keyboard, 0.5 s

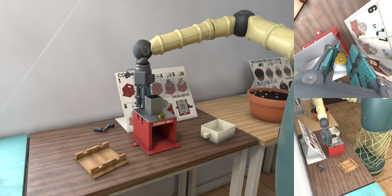R -18 312 921, 0 100 -1, 35 1 94, 27. Base. Camera 469, 0 30 95, 100 1 0

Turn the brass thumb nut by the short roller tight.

> d11 w9 e57 x5
